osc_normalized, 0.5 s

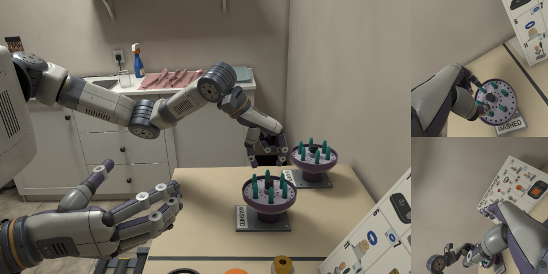R 491 -212 323, 47 87 15, 88 -47 -6, 96, tips 15 -12 123, 21 106 124, 4 106 125, -13 107 122, -28 104 102. L 694 99 167, 2 -11 -99, -100 -9 -1, 26, tips 15 -19 124, 15 -75 125, 6 -43 74, -10 -40 66, -21 -39 59. Camera 628 -562 543, -10 90 -42, 99 8 -7

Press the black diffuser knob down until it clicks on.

[0.000, 0.000, 0.000, 0.000, 0.000, 0.000, -1.00, 0.000, 0.000, 0.000, 0.000, 0.000, 0.000, 0.000, 0.000, 0.000, 0.000, 0.000, 0.000, 0.000, 0.000, 0.000, -0.417, 0.086, 0.267, -0.432, -0.055, 0.152, 0.46, 0.000, 0.000, 0.000, 0.000, 0.000, 0.000, 0.000, 0.000, 0.000, 0.000, 0.000, 0.000, 0.000, 0.000, 0.000]
